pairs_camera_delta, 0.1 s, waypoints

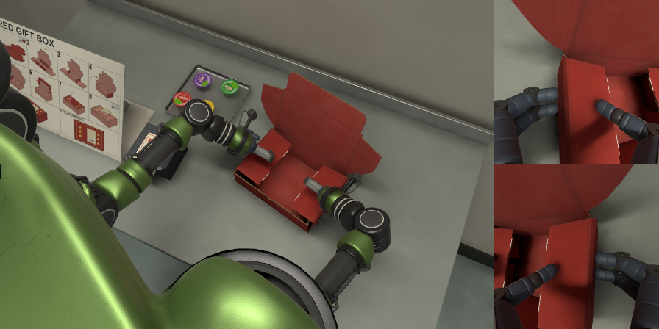R 209 71 1173, 1 -14 99, 84 53 7, 49, tips 0 -34 130, 12 32 131, -12 32 130. L 47 -46 1236, 58 14 80, 65 52 -55, 48, tips 0 33 129, 12 -32 131, -12 -32 131. Base. Camera 1147, -2 -45 -89

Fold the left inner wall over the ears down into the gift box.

R: position x=+4 y=-7 z=+12 rotation rx=+0.4 ry=+21.3 rz=+0.4 grip=-1 thumb thumb_x=+0 thumb_y=+1 thumb_z=+1 index index_x=+0 index_y=+0 index_z=+0 middle middle_x=+0 middle_y=+0 middle_z=+0 | L: position x=+7 y=-1 z=+10 rotation rx=+11.1 ry=-7.5 rz=-5.1 grip=-3 thumb thumb_x=+0 thumb_y=-2 thumb_z=+0 index index_x=+0 index_y=+0 index_z=+0 middle middle_x=+0 middle_y=+0 middle_z=+0 | base forward=+1 left=+0 turn_left=+0.0
